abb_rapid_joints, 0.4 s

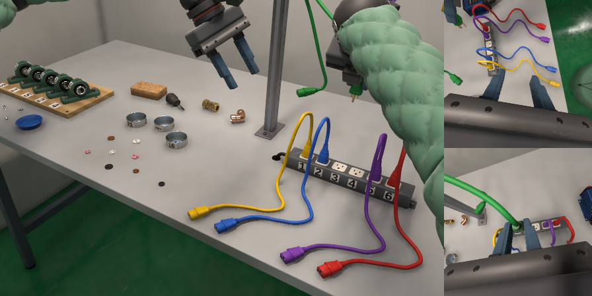R joints 98 15 -86 84 75 -60 39, 920 206 279, 50 44 -74, 60 -80 -7, 21. L joints 118 68 -101 122 101 -64 -25, 694 277 299, 39 -39 -84, -92 -24 -31, 46. Torso joints 558. Camera 383 -369 606, 32 77 -56, 92 -38 1
T_ROB_R: MoveAbsJ [97.5,14.6,-86.0,83.7,74.6,-59.7,39.2], vmax, fine, tool0;
T_ROB_R: g_MoveTo 21.3;
T_ROB_L: MoveAbsJ [117.6,68.3,-101.2,122.1,100.5,-64.0,-25.2], vmax, fine, tool0;
T_ROB_L: g_MoveTo 46.0;
Set_torso [558.3];

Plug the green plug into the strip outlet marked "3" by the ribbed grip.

T_ROB_R: MoveAbsJ [100.7,9.8,-89.6,75.5,76.5,-68.5,43.7], vmax, fine, tool0;
T_ROB_R: g_MoveTo 0.1;
T_ROB_L: MoveAbsJ [117.6,68.1,-101.1,122.0,100.6,-64.1,-25.1], vmax, fine, tool0;
Set_torso [557.2];
